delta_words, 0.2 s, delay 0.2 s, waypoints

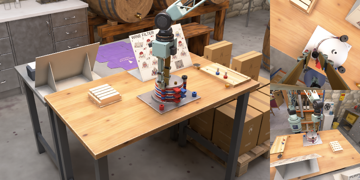R 136 774 1479, 0 100 0, 55 0 84, 39. Camera 899, -1 48 88, 100 2 0

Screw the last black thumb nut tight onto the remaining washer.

R right 0 close 19
